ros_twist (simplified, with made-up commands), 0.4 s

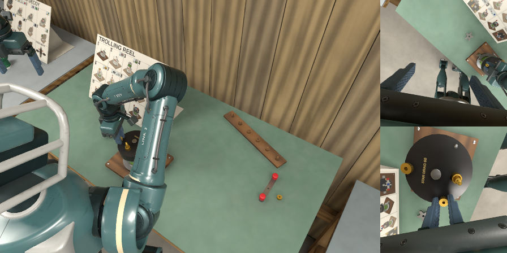R 403 -53 146, 0 -1 -100, -100 9 0, 17. L 438 208 415, 0 0 -100, 0 -100 0, 110. Base. Camera -223 -403 990, 64 9 -77, 11 -99 -3

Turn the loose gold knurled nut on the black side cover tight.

right_twist: {linear: {x: 0.000, y: 0.001, z: 0.000}, angular: {x: 0.00, y: 0.00, z: -0.07}}
right_gripper: {position: 0.011}
left_twist: {linear: {x: 0.000, y: 0.000, z: 0.000}, angular: {x: 0.00, y: 0.00, z: 0.00}}
left_gripper: {position: 0.110}
cmd_vel: {linear: {x: 0.000, y: 0.000}, angular: {z: 0.000}}
